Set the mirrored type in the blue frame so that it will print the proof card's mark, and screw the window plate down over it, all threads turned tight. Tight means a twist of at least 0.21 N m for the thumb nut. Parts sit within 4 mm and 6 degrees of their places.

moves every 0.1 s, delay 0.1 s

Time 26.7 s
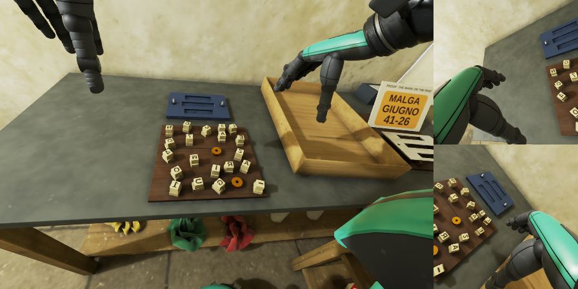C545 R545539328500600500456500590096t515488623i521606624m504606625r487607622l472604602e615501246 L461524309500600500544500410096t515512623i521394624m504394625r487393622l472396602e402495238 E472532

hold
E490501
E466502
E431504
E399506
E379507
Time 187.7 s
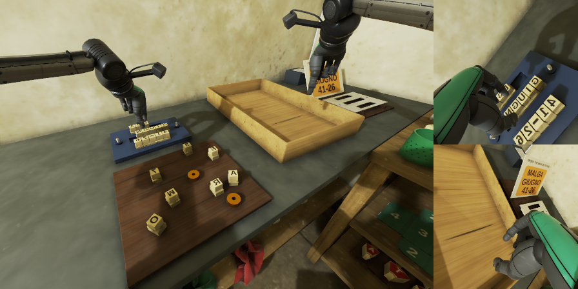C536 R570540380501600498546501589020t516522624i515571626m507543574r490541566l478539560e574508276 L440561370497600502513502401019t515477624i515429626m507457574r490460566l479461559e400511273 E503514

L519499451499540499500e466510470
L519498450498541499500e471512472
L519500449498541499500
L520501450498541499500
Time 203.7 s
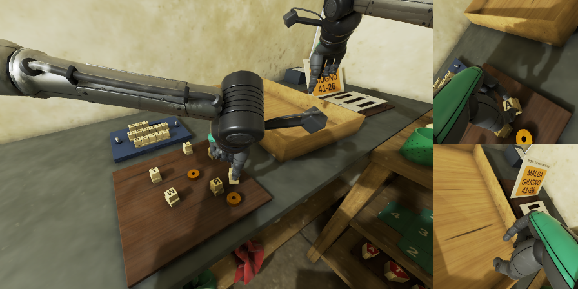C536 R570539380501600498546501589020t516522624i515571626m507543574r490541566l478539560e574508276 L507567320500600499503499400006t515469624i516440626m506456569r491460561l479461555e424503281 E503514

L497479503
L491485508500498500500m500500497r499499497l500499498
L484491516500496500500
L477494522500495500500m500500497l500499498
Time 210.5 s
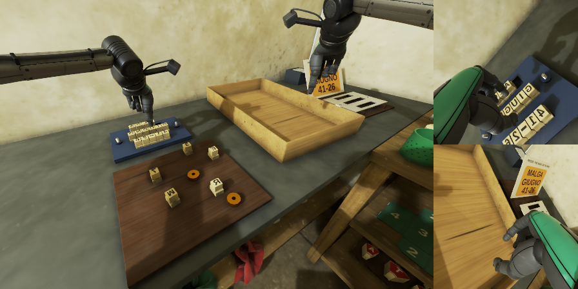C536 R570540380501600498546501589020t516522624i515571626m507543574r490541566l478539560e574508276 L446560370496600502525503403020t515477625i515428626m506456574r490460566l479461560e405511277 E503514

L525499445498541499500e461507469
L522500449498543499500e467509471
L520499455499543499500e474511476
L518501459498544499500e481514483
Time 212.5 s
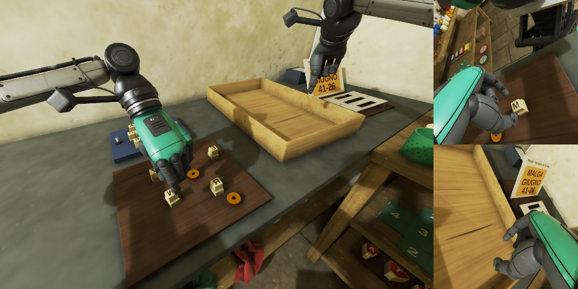C536 R570539380501600498546501589020t516522624i515571626m507543574r490541566l478539560e574508276 L473563307500600500434500575020t515477625i515428626m506456574r490460566l479461560e396523274 E503514

L500500499500501500500
L500500500
hold
L500501500
L499505501
L497509501500501500500
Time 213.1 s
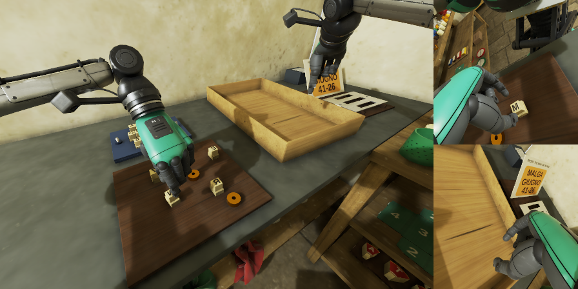C536 R570540380501600498546501589020t516522624i515571626m507543574r490541566l478539560e574508276 L473563307500600500435500576020t515477625i515428626m506456574r490460566l479461560e397523275 E503514

L497513501
L499513500
L500511500
L500507499
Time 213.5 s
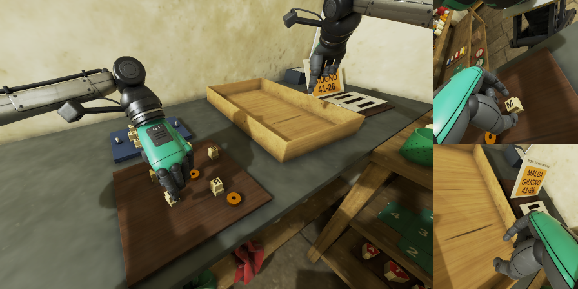C536 R570540380501600498546501589020t516522624i515571626m507543574r490541566l478539560e574508276 L472568307500600500436500577020t515477625i515428626m506456574r490460566l479461560e397525275 E503514

L500504499
hold
hold
L500499500
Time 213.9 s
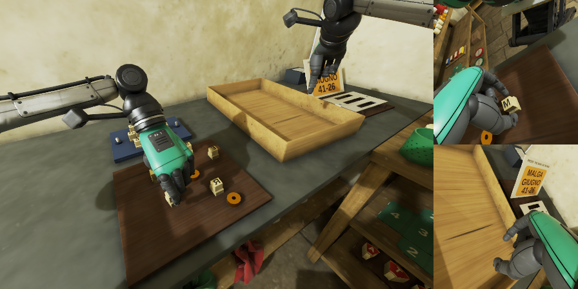C536 R570540380501600498546501589020t516522624i515571626m507543574r490541566l478539560e574508276 L472570307500600500436500577020t515477625i515428626m506456574r490460566l479461560e397526275 E503514

hold
Lt500494500i500507500
hold
Li500507500
Lt500495500i500507500
Lt500496500i500507500
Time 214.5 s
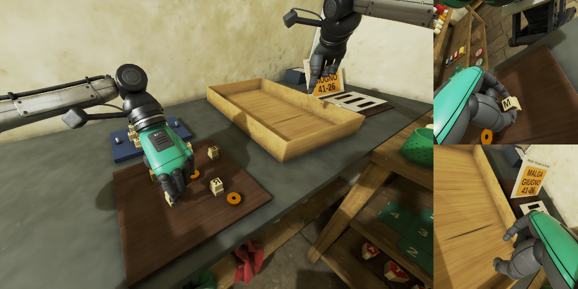C536 R570540380501600498546501589020t516522624i515571626m507543574r490541566l478539560e574508276 L472570307500600500436500577011t515472625i516435626m506456574r490460566l479461560e397526275 E503514

Lt500496500i501507500
Lt500496499i501506498
Lt501488496i502513495m500500498r500499498l500499498
Lt502480493i503519492m500500497r500500497l501500497
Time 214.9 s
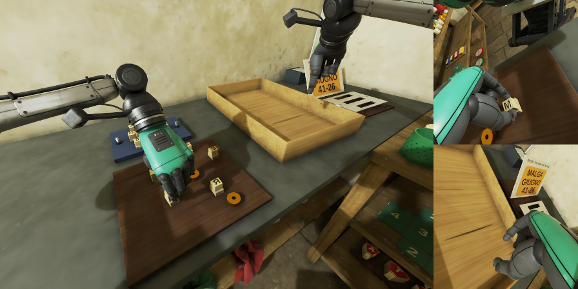C536 R570540380501600498546501589020t516522624i515571626m507543574r490541566l478539560e574508276 L472570307500600500436500577008t515471625i516439626m506456574r490460566l479461560e397526275 E503514

Lt502478492i503520492
L500495500m500500497r500500497l501500497
L500486500t502479493m500500497r500500497
L500478500t502480493i504520492m500500497l500500498e501489499
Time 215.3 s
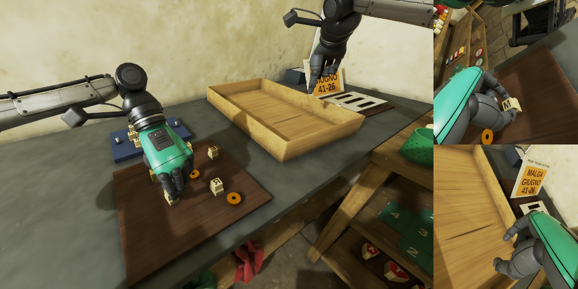C536 R570540380501600498546501589020t516522624i515571626m507543574r490541566l478539560e574508276 L472569307500600500436500577006t515469624i515440626m506456571r490460562l479461556e397526275 E503514

L500476499m500500497r500500497l500500498
L499480502500497500500
L497486508500491500500m500500497r500499497l500499498
L494492515500485500500
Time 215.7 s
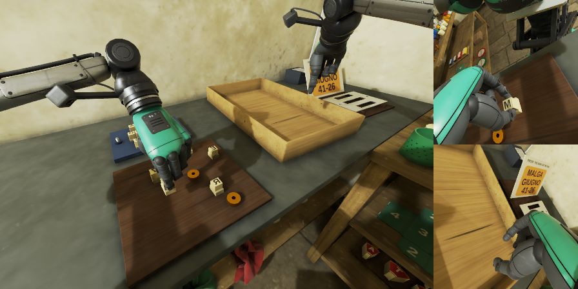C536 R570539380501600498546501589020t516522624i515571626m507543574r490541566l478539560e574508276 L472561308500600500434500575006t515469624i518440626m506456567r490460559l479461554e397522275 E503514

L493494520500479500500m500500497r500499498l500499498
L491495525500474500500e492498493
L489496530500469500500t504480494m500499497r499499499l500499499e490495490
L487497534501464500500
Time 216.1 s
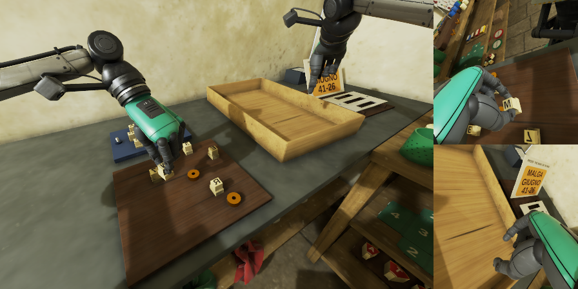C536 R570539380501600498546501589020t516522624i515571626m507543574r490541566l478539560e574508276 L469558317500600499414500551006t514469624i518440626m507456564r491459557l479459552e395522273 E503514

L487498537501461500500
L486499538501460500500t505479493r500499499
L486500539500460500500e494494493
L486499539500460501500
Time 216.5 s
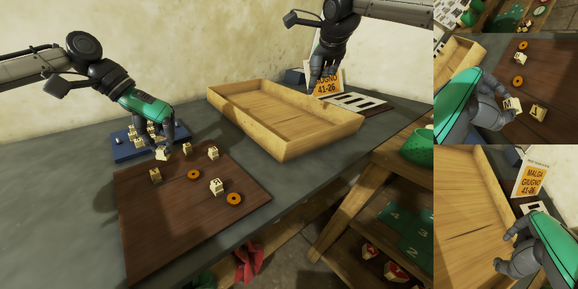C536 R570540380501600498546501589020t516522624i515571626m507543574r490541566l478539560e574508276 L464558332500600500400500500006t515469624i518440626m507455562r490458557l478459551e391521269 E503514

L487499539501459501500
L487499538501459501500
L487500538501459500500
L487499539501460500500e507486504
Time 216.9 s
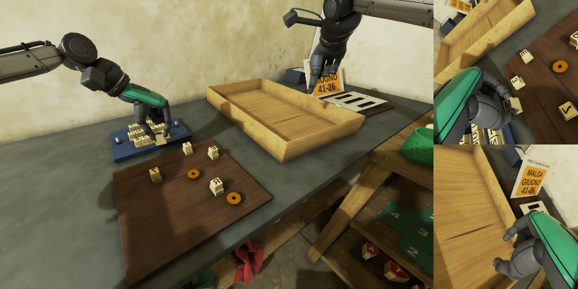C536 R570539380501600498546501589020t516522624i515571626m507543574r490541566l478539560e574508276 L458558348500600499416499446006t516469624i518440626m507455562r490458556l478459551e390518268 E503514

L487500539501460501500e512484505
L487499539501459501500e518483510
L487500539501459501500e522485512
L487500539501459501500e528487516
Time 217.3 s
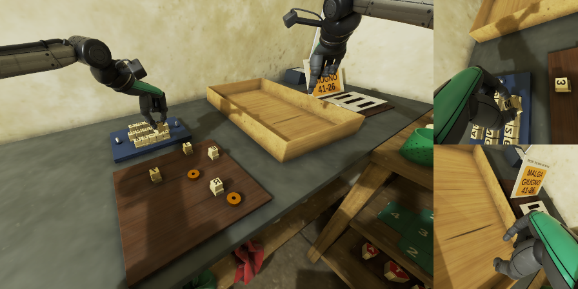C536 R570540380501600498546501589020t516522624i515571626m507543574r490541566l478539560e574508276 L453558364501600499458499409006t516469624i518440626m507455562r490458556l478459551e395513271 E503514

L487502538501459502500e535491521
L487502537501461502500e539494521
L488502535501463501500e543498522
L490502531501467501500e546505522
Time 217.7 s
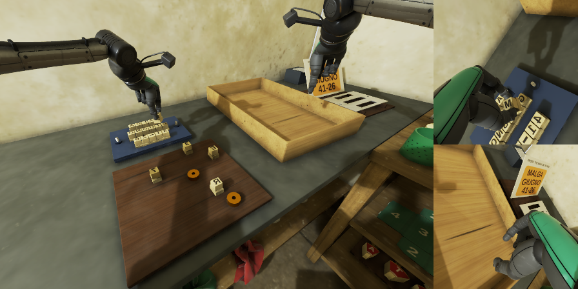C536 R570539380501600498546501589020t516522624i515571626m507543574r490541566l478539560e574508276 L448558379501600500511499401006t516469624i518440626m507455562r490458556l478459551e408509278 E503514

L492504526500472501500t505479493r500499499e546511520
L494506521500478501500e542514516
L495508515500483501500
L497506509501489501500
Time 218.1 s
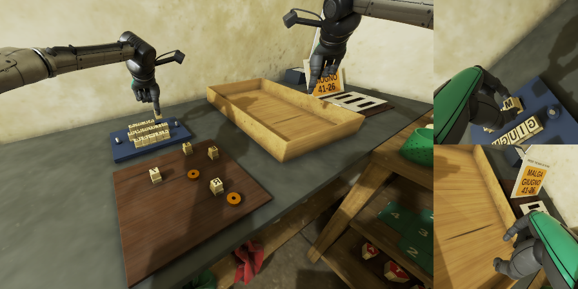C536 R570540380501600498546501589020t516522624i515571626m507543574r490541566l478539560e574508276 L444560390501600500546499411006t518469625i518440626m507455562r490457556l478459551e426513286 E503514

L499503504
L500500501500499501500
hold
hold
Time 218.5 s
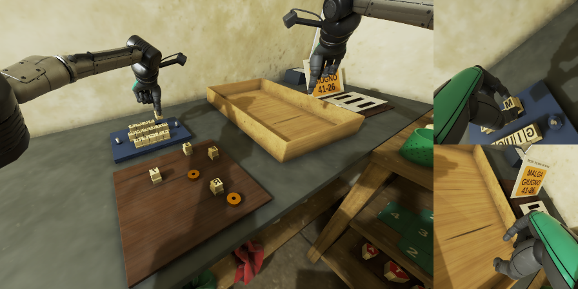C536 R570540380501600498546501589020t516522624i515571626m507543574r490541566l478539560e574508276 L444562392500600500552500414006t519469625i518440626m507455562r490457556l478459551e432516288 E503514

L500500500499503504500
L499500500499506506500
L500502500499505505500
L499504500
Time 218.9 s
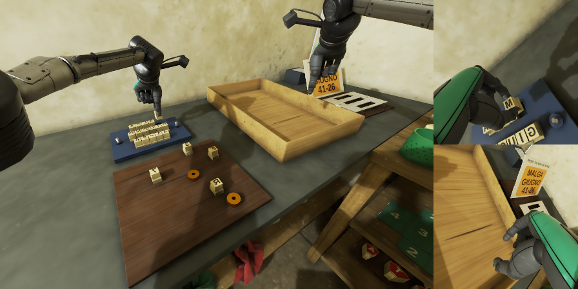C536 R570540380501600498546501589020t516522624i515571626m507543574r490541566l478539560e574508276 L444562392495600499547502412006t519469625i518440626m507455562r490457556l478459551e433516288 E503514

L500509500
L500513499
L500513499t501479493i501520492
L499510499
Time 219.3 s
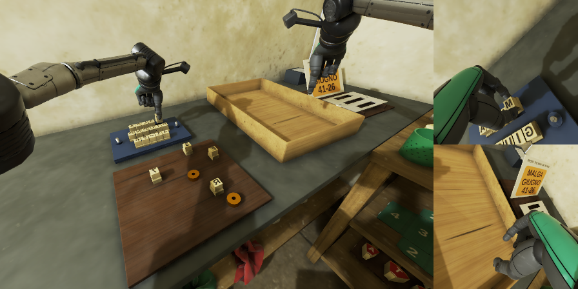C536 R570540380501600498546501589020t516522624i515571626m507543574r490541566l478539560e574508276 L444566392494600499547502412006t519469625i518440626m507455562r490457556l478459551e433517288 E503514

L497506498
L495502497
L496500498
L499500499
